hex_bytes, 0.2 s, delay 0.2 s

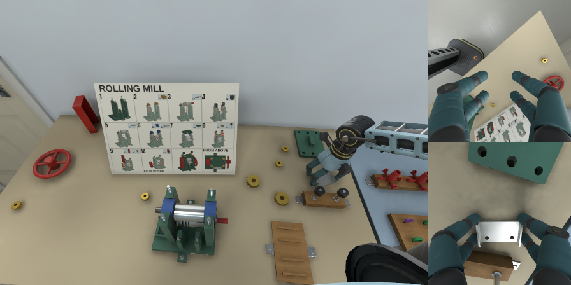R 361 620 353, 2 100 0, 98 -2 20, 55, tips 19 -37 131, 19 35 131, -19 41 131, -19 -42 131. L -461 354 84, 0 100 0, -72 0 70, 35, tips 18 26 131, 19 -25 131, -19 -26 131, -19 26 131. Base. Camera 1485, 0 78 62, 100 0 0

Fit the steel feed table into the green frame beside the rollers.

800800800800800800FFF8008D47A28006D47458006CC73A80093B734800800800800800800AE6800800800800800800800800800800800800800800800
